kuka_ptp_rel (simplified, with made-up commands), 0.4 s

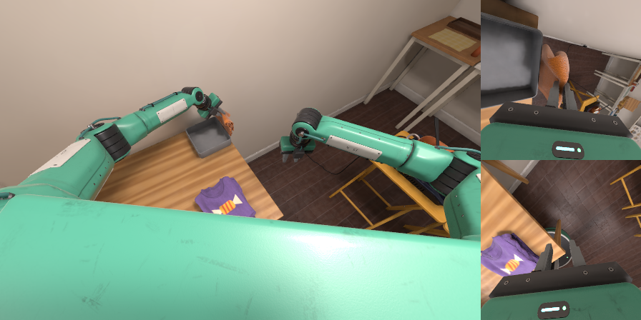R joints 57 38 -82 106 -118 85 59, 512 -149 220, 0 0 -100, 13 -99 -1, 34. L joints 54 26 -68 55 82 -44 55, 779 169 157, 37 -46 -81, 51 -63 59, 9. Torso joints 883. Base. Head 6 60. Camera 123 7 856, 49 5 -87, 10 -99 0

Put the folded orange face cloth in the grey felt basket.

L: PTP_REL {A1 -2.03, A2 1.62, A3 0.46, A4 0.73, A5 0.44, A6 0.69, A7 -1.84}
L: GRIP(4.4)
